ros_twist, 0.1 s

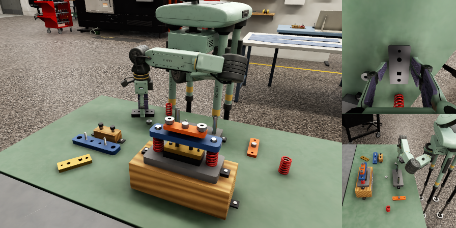R 495 -72 23, 0 0 -100, -85 -52 0, 61. Base. Camera 1286 505 505, -78 -43 -46, -49 87 1

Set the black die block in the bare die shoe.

twist: {linear: {x: 0.008, y: -0.004, z: -0.011}, angular: {x: 0.00, y: 0.00, z: 0.00}}
gripper: {position: 0.061}
cmd_vel: {linear: {x: 0.000, y: 0.000}, angular: {z: 0.00}}
